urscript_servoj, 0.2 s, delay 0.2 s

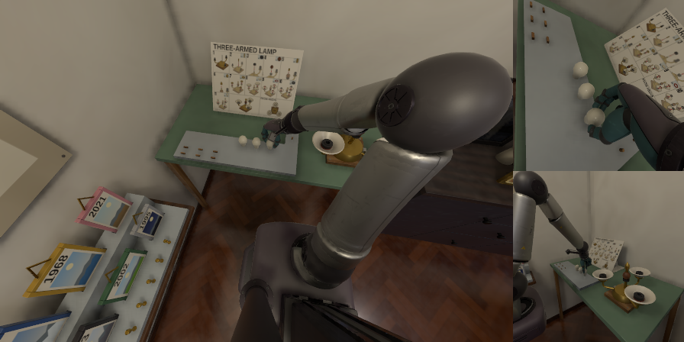R joints 2 21 16 114 47 20 -77, 490 172 847, 0 0 -100, 68 73 0, 32, tips 15 22 124, 24 69 125, 6 70 125, -10 40 63, -21 40 56. Torso joints 558. Base. Camera 8 164 1427, 49 7 -87, 14 -99 0
servoj([0.0320, 0.3678, 0.2816, 1.9965, 0.8269, 0.3536, -1.3361])
rq_move(170)
set_thumb([0.015, 0.022, 0.124])
set_index([0.024, 0.069, 0.125])
set_middle([0.006, 0.070, 0.125])
set_ring([-0.010, 0.040, 0.063])
set_little([-0.021, 0.040, 0.056])
set_torso([0.558])
set_base([0.000, 0.000, 0.0000])

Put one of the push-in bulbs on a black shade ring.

servoj([0.0026, 0.2713, 0.1557, 1.9292, 0.6902, 0.4879, -1.1343])
rq_move(210)
set_thumb([0.016, 0.030, 0.123])
set_index([0.023, 0.064, 0.124])
set_middle([0.006, 0.068, 0.124])
set_ring([-0.010, 0.041, 0.059])
set_little([-0.021, 0.040, 0.053])
set_base([0.000, 0.000, 0.0002])
